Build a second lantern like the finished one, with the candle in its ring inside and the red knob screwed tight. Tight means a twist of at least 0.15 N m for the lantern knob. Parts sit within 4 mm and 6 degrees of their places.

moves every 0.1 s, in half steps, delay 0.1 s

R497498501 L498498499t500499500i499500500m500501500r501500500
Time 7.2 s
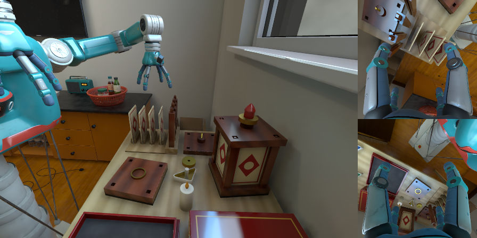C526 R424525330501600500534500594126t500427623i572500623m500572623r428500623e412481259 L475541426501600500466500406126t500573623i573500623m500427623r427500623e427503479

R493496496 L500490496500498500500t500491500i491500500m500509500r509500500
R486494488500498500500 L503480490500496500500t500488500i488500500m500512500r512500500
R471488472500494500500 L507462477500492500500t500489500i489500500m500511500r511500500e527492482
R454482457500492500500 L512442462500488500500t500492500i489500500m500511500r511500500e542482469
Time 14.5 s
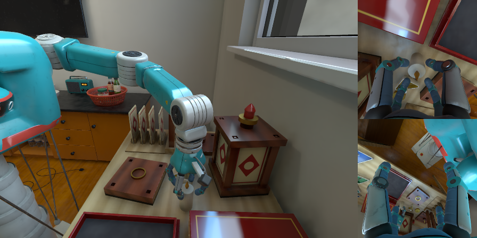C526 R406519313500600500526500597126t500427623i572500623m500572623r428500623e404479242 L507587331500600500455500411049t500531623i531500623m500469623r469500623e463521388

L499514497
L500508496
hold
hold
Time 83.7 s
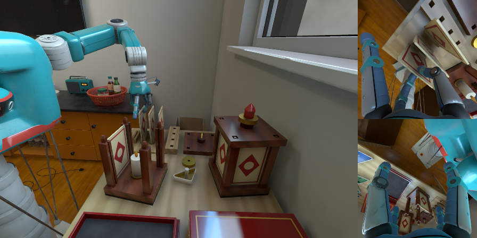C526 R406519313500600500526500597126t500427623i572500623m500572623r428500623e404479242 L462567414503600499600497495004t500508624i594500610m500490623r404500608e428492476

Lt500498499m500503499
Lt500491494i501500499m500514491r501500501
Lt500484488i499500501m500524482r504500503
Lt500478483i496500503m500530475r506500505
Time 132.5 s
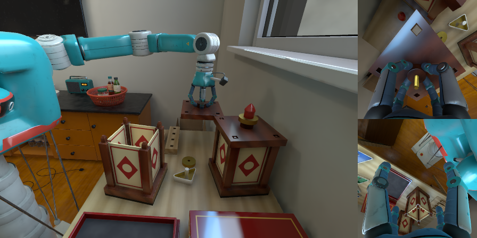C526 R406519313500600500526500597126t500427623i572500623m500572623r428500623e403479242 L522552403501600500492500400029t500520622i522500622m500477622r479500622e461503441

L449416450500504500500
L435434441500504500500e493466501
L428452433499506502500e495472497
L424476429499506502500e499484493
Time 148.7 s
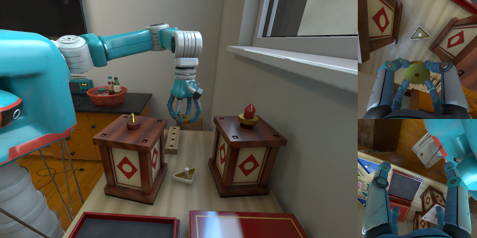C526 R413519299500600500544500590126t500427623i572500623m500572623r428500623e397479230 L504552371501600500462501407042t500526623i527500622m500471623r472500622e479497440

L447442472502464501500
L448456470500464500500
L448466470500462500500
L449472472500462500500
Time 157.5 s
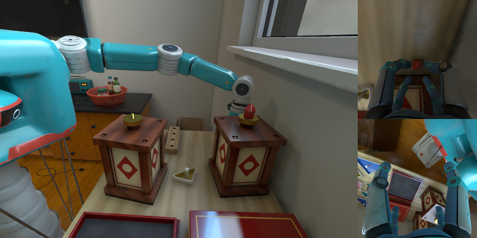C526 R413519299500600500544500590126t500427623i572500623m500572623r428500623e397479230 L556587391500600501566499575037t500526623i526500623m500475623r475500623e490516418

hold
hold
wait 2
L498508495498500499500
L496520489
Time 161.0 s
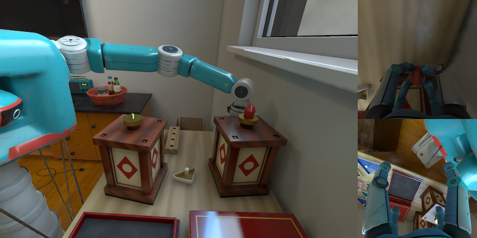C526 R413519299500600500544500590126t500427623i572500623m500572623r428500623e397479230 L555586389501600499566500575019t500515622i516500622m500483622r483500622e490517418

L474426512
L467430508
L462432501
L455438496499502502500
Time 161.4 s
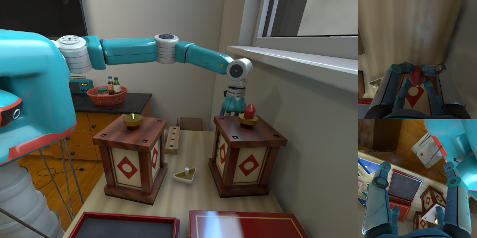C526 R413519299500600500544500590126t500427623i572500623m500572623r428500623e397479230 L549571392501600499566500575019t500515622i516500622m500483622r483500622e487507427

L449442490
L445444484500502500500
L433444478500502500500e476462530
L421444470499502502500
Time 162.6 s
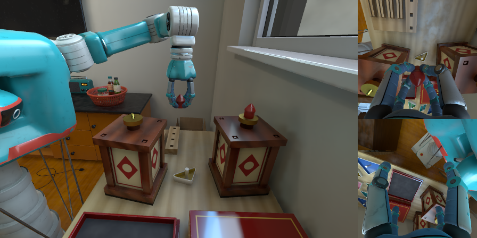C526 R413519299500600500544500590126t500427623i572500623m500572623r428500623e397479230 L499541370501600499571500571019t500515622i516500622m500483622r483500622e477490440

L409470450500504500500e512476468
L409472450500504500500
L412478452
L421488456499502502500
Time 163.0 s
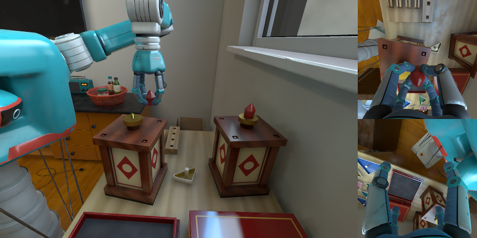C526 R413519299500600500544500590126t500427623i572500623m500572623r428500623e397479230 L479535358502600499573500569019t500515622i516500622m500483622r483500622e480485433

L449504472
L477516488500502500500
L492516498
L497510501
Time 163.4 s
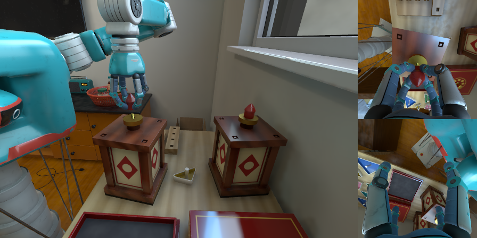C526 R413519299500600500543500590126t500427623i572500623m500572623r428500623e397479230 L470537353501600499574500568019t500515622i516500622m500483622r483500622e483484425

L499502502499500502500
hold
hold
Lt500479487i471500479
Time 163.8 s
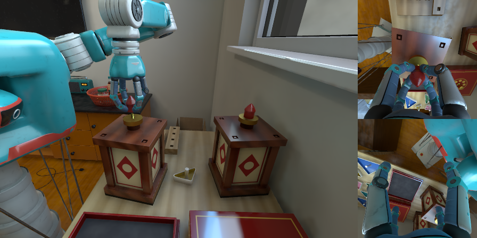C526 R413519299500600500544500590126t500427623i572500623m500572623r428500623e397479230 L470538353501600499574501568019t500515622i516500622m500483622r483500622e483485425

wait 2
L498502499
L499508497
L498510499
L500510500503500499500
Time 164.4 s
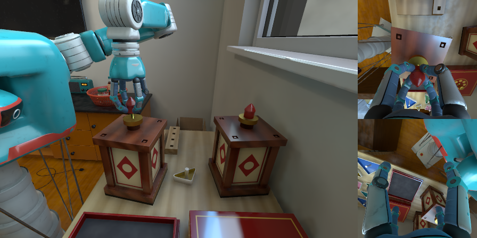C526 R413519299500600500544500590126t500427623i572500623m500572623r428500623e397479230 L470539353500600499574501568019t500515622i516500622m500483622r483500622e483485425

L499510502
L499510502500500500500
L499508502
L500504500
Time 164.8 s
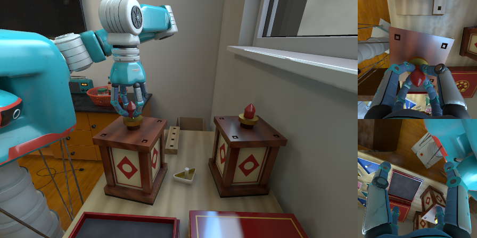C526 R413519299500600500544500590126t500427623i572500623m500572623r428500623e397479230 L470542353501600500574500567019t500515622i516500622m500483622r483500622e484486424

hold
L500502500
hold
hold
L500502500500508500500
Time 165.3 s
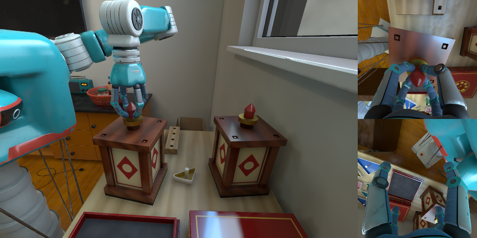C526 R413519299500600500544500590126t500427623i572500623m500572623r428500623e397479230 L470542353501600499574500567019t500515622i516500622m500483622r483500622e484487424

L500502500500516500500
L500502500500522500500
L500502500500532500500
L500502500500560500500
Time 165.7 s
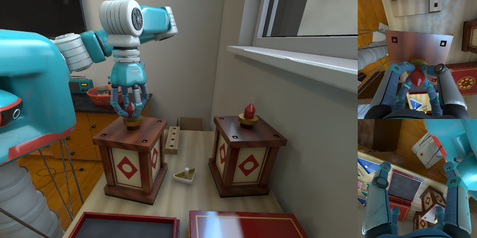C526 R413519299500600500544500590126t500427623i572500623m500572623r428500623e397479230 L470542353501600499582500557019t500515622i516500622m500483622r483500622e484487424

L500502500500590500500
L498502499500602500500e504508497
L498502499500606500500
L497502501500606500500
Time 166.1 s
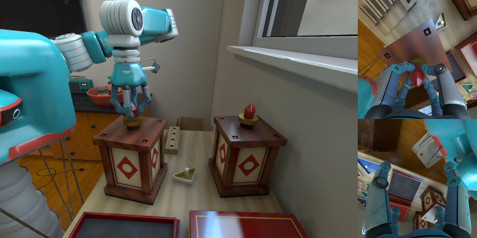C526 R413519299500600500544500590126t500427623i572500623m500572623r428500623e397479230 L470542353501600499600499495019t500515622i516500622m500483622r483500622e485489424

L499502502500606500500
L497502501500606500500
L497502501500606500500e503508499
L497502501500606500500
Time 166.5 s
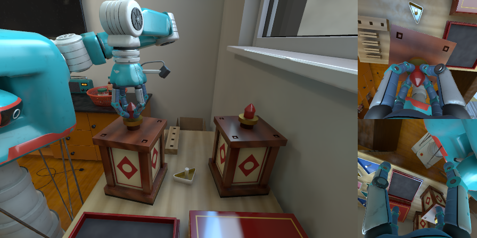C526 R413519299500600500544500590126t500427623i572500623m500572623r428500623e397479230 L470543353501600499567499426019t500515622i516500622m500483622r483500622e486491424

L497502501500606500500
L499502502500608500500
L499502502500606500500
L499502502500606500500e501506498
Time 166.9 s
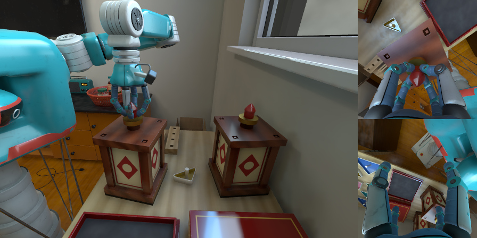C526 R413519299500600500544500590126t500427623i572500623m500572623r428500623e397479230 L470543353501600499493499400019t500515622i516500622m500483622r483500622e486494424

L499502502500606500500
L499502502500606500500
L499502502500606500500
L499502502500606500500
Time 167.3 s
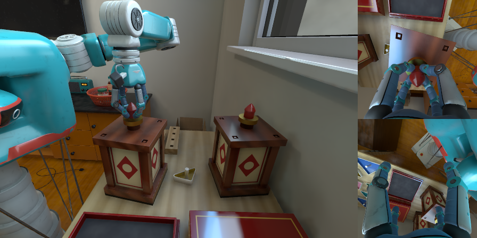C526 R413519299500600500543500590126t500427623i572500623m500572623r428500623e397479230 L470543353501600499425500434019t500515622i516500622m500483622r483500622e487496423

L499502502500608500500
L499502502500606500500e503512499
L501502503500606500500
L501502503500606500500
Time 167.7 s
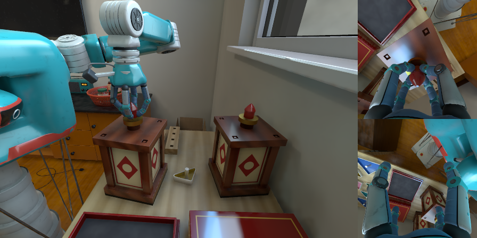C526 R413519299500600500544500590126t500427623i572500623m500572623r428500623e397479230 L470543353500600499400500508019t500515622i516500622m500483622r483500622e488498423

L499502502500606500500
L499502502500606500500e503512499
L500502500500606500500
L500502500500606500500
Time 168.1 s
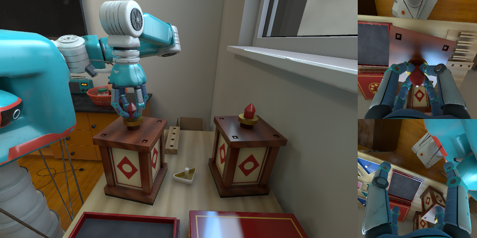C526 R413519299500600500544500590126t500427623i572500623m500572623r428500623e397479230 L470543353500600499436501577019t500515622i516500622m500483622r483500622e488501422

L500502500500602500500
L500502500500578500500e502508496
L500502500500550500500
L500502500498524499500
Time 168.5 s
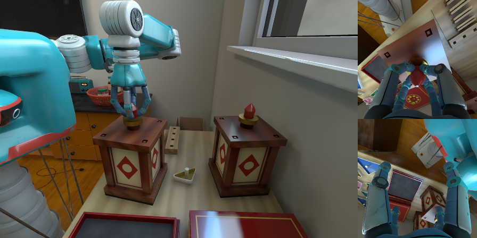C526 R413519299500600500544500590126t500427623i572500623m500572623r428500623e397479230 L470543353500600500495500600019t500515622i516500622m500483622r483500622e489504422

L500502500500508500500
hold
hold
L500502500500492500500t500489495i483500491m500517492r516500492
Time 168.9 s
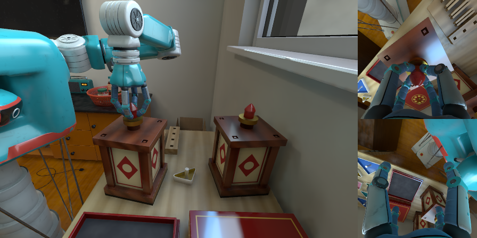C526 R413519299500600500544500590126t500427623i572500623m500572623r428500623e397479230 L470543353500600500502500600019t500515622i516500622m500483622r483500622e489504422

L500502500500484500500t500499500i499500500m500501500r501500500
L500502500500478500500t500501500i501500500m500499500r499500500
L500502500500470500500t500502500i502500500m500498500r498500500
L500502500500440500500t500503499i503500499m500497499r497500499
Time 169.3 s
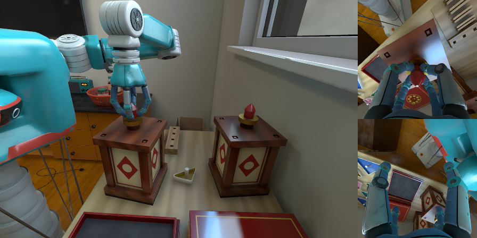C526 R413519299500600500544500590126t500427623i572500623m500572623r428500623e397479230 L470543353500600500489500599023t500518623i518500623m500481623r482500622e489504422

L499498502500412500500t500505500i505500500m500495500r494500500
L497496501500400500500t500506500i506500500r496500501
L497496501500398500500t500504500i504500501r497500501e496480504
L500496500500396500500t500502500
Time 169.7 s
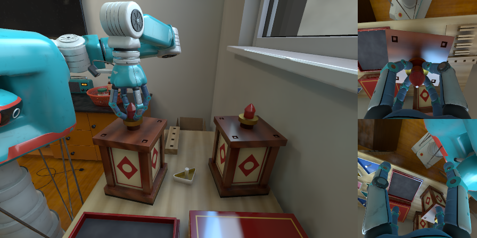C526 R413519299500600500543500590126t500427623i572500623m500572623r428500623e397479230 L470543353500600499431501572033t500523623i523500623m500477623r477500623e488502422

L500496500500396500500
L497498501500396500500r499500500
L497498501500396500500
L499496502500396500500
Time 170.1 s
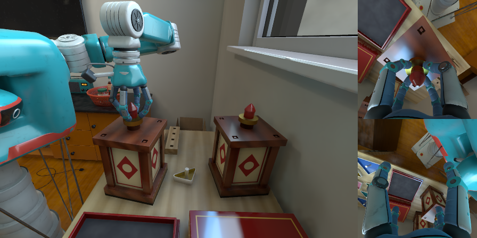C526 R413519299500600500544500590126t500427623i572500623m500572623r428500623e397479230 L470543353500600499400500501034t500524623i524500623m500476623r476500623e488499423

L499496502500398500500e496486504
L499496502500398500500
L497498501500396500500
L498498499500396500500
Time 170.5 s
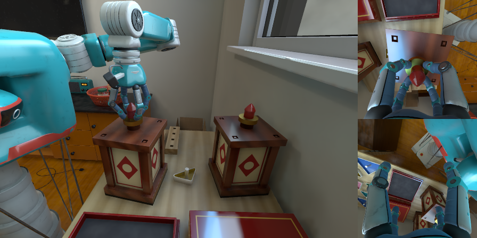C526 R413519299500600500544500590126t500427623i572500623m500572623r428500623e397479230 L470543353501600499428500431035t500524623i524500623m500476623r476500623e487496424

L500498500500396500500e496484500
L500496500500396500500
L499496502500396500500
L499496502500396500500
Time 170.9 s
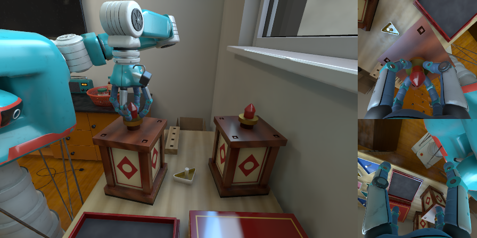C526 R413519299500600500544500590126t500427623i572500623m500572623r428500623e397479230 L470543353501600499498499400035t500524623i524500623m500476623r476500623e486493424

L497496501500398500500
L497498501502398501500
L497498501502396501500e496482500
L500496500500396500500
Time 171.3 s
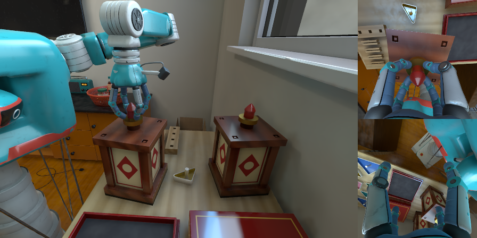C526 R413519299500600500544500590126t500427623i572500623m500572623r428500623e397479230 L470543353500600500569499428035t500524623i524500623m500476623r476500623e486492424

L500496500500398500500
L499496502500398500500
L497496501500396500500
L497498501500396500500
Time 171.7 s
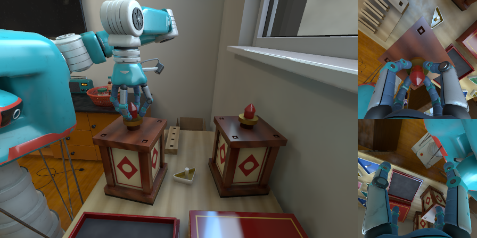C526 R413519299500600500544500590126t500427623i572500623m500572623r428500623e397479230 L470542353500600499600500498035t500524623i524500623m500476623r476500623e485489424

L500498500500402500500t500496500i496500500m500503500r503500500
L500496500500430500500i495500500m500504500r504500500
L499496502500458500500t500496500i495500500m500504500r504500500
L497498501500474500500t500496500i495500500m500504500r504500500
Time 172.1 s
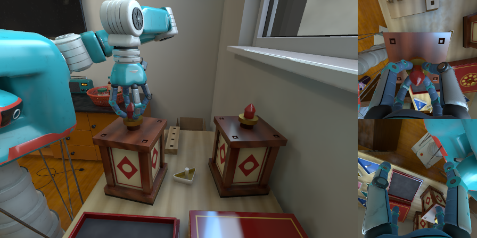C526 R413519299500600500544500590126t500427623i572500623m500572623r428500623e397479230 L470542353501600499583500556029t500521623i521500623m500479623r478500623e484487424

L497498501500482500500t500496500i495500500m500504500r504500500
L500498500500498500500t500496500i494500500m500505500r504500500
L500498500500512500500t500499500i497500499m500502500r501500500
L499498502500522500500t500491495i485500492m500514493r513500493e498496499
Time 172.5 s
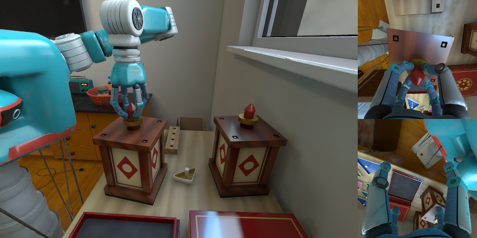C526 R413519299500600500544500590126t500427623i572500623m500572623r428500623e397479230 L470542353500600499578500562024t500518624i518500624m500481624r481500623e484487424

L499500502500532500500t500482490i474500483m500526484r525500485
L498500499501560498500t500478486i468500477m500532478r531500479
L498500499501588498500
L500498500500602500500t500482489i472500482m500527483r526500484
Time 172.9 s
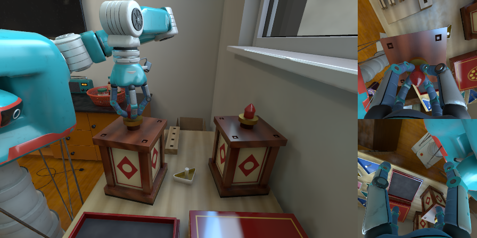C526 R413519299500600500544500590126t500427623i572500623m500572623r428500623e397479230 L470543353501600500595499531020t500516622i516500623m500483622r483500622e484487424

L499498502500604500500t500486492i478500487m500522487r521500488
L497500501500604500500e503508499
L497500501500604500500
L499500502500604500500t500485492i476500486m500523486r522500487
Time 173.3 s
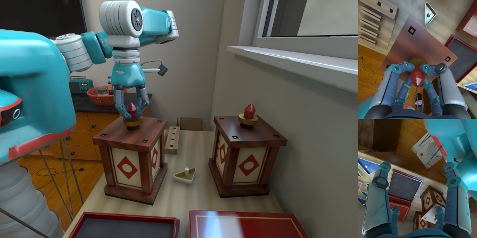C526 R413519299500600500544500590126t500427623i572500623m500572623r428500623e397479230 L470543353501600500589499455020t500516622i516500623m500483622r483500622e485490424

L499500502500604500500t500482490i473500483m500526484r525500485
L497500501500604500500t500480488i471500480m500528481r528500482e503508499
L499500502500604500500t500479487i470500478m500530479r529500480
L499498502500606500500i470500479
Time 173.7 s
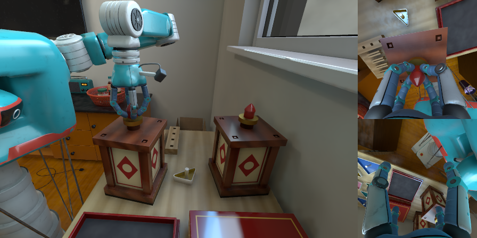C526 R413519299500600500544500590126t500427623i572500623m500572623r428500623e397479230 L470543353501600500531499405020t500516622i516500622m500483622r483500622e486492424

L499498502500606500500m500529480
L499498502500604500500t500482490i473500483m500526483r526500484
L497498501500604500500t500486493i478500488m500521488r521500489e503508504
L497500501500604500500
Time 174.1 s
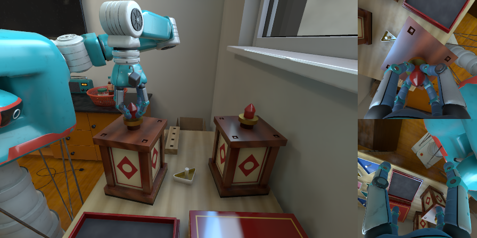C526 R413519299500600500544500590126t500427623i572500623m500572623r428500623e397479230 L470543353501600500454500411020t500516622i516500622m500483622r483500622e487495423

L499500502500604500500t500485491i476500486m500523486r522500487
L499500502500604500500t500482490i473500483m500526484r525500485
L499500502500604500500t500480488i471500480m500528481r528500482e503512499
L499500502500604500500t500479487i470500478m500529479r529500480
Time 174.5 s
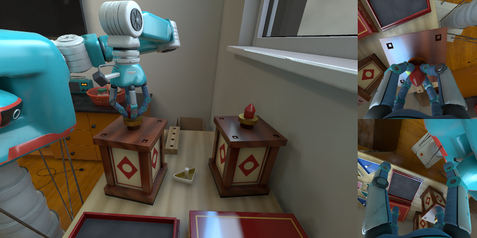C526 R413519299500600500544500590126t500427623i572500623m500572623r428500623e397479230 L470543353501600499405501470020t500516622i516500623m500483622r483500622e487497423

L499498502500604500500i470500479m500529480
L499498502500604500500e502510496
L500498500500604500500t500482490i473500483m500526483r526500484
L500498500500604500500t500485491i477500486m500523486r522500487
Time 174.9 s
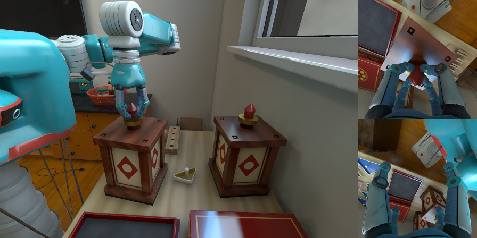C526 R413519299500600500544500590126t500427623i572500623m500572623r428500623e397479230 L470543353501600499412501547020t500516622i516500622m500483622r483500622e488500423

L499498502500606500500t500486493i478500488m500521488r520500489
L499500502500606500500t500486492i478500487e502510501
L500500500500600500500
L500498500500576500500t500485491i476500485m500523486r522500487
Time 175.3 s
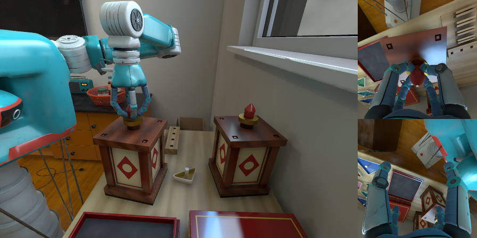C526 R413519299500600500544500590126t500427623i572500623m500572623r428500623e397479230 L470543353501600499471501596020t500516622i517500623m500483622r483500622e488503422

L499498502500548500500t500482490i473500483m500526484r525500485
L497498501500524500500t500484491i475500485m500524486r523500486
Lt500486493i478500487m500521488r521500489
L500498500
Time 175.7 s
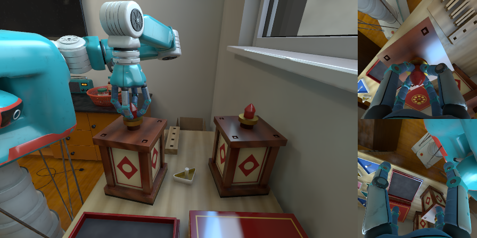C526 R413519299500600500544500590126t500427623i572500623m500572623r428500623e397479230 L470543353500600500502500600020t500516622i516500623m500483622r483500622e489504422

hold
L499500502500498500500t500489495i483500491m500517492r516500492
L499500502500492500500t500496499i494500498m500506498r506500498
L500498500500484500500t500501500i501500500m500499500r499500500
L500500500500478500500t500502500i502500500m500498500r498500500
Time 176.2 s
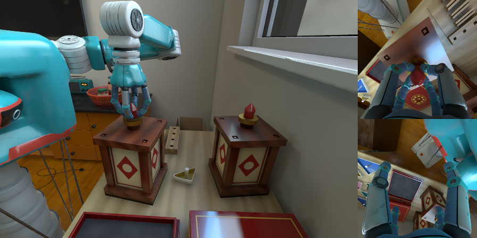C526 R413519299500600500544500590126t500427623i572500623m500572623r428500623e397479230 L470543353500600499500501600021t500517623i517500623m500482623r483500622e489504422

L499500502500468500500t500503499i503500499m500497499r497500499
L497498501500440500500t500504500i503500500m500496500r496500500
L498496499500412500500t500505500i506500500m500495500r495500500e497484505
L499498502500400500500r496500501
